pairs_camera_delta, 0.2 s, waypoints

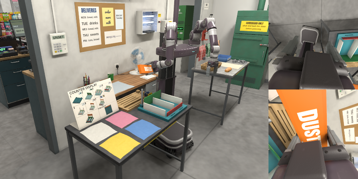R 105 -176 1736, -83 23 50, -24 -97 5, 79. L 701 -140 1774, 1 93 38, -83 22 -52, 94. Base. Camera 832, -1 -93 -37

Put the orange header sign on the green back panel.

R: position x=+8 y=+8 z=+6 rotation rx=+7.3 ry=+2.0 rz=+4.3 grip=-10 | L: position x=+0 y=+0 z=+0 | base forward=+0 left=+0 turn_left=+0.0
